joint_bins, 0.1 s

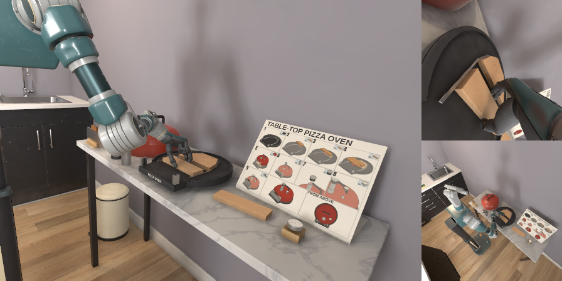R joints 18 25 -51 96 -21 -84 41, 501 -164 916, 2 -56 -83, 100 -1 3, 50, tips 16 13 125, 23 78 126, 7 78 125, -10 43 56, -22 41 51. Torso joints 905. Base. Camera -135 -888 1284, 72 65 -26, 69 -72 9

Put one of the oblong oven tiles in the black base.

128 128 128 128 128 128 128 93 128 128 128 128 128 128 128 128 128 128 128 128 128 128 128 128 128 128 128
